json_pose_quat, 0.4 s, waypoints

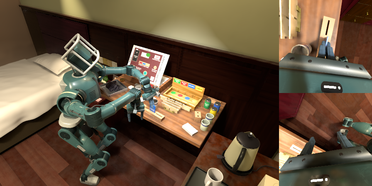R 454 -168 407, 0 0 -100, -94 -35 0, 74. L 559 32 368, 33 -24 -91, -59 -81 0, 4. Base. Camera 588 -1046 1239, -10 81 -57, 99 12 0
{"right": {"position": [0.454, -0.168, 0.407], "rotation": [0.001, 0.821, -0.570, 0.002], "gripper": 0.074}, "left": {"position": [0.559, 0.032, 0.368], "rotation": [0.066, 0.929, -0.305, 0.198], "gripper": 0.004}, "base": [0.000, 0.000, 0.000]}

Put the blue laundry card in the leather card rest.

{"left": {"position": [0.559, 0.032, 0.361], "gripper": 0.022}}
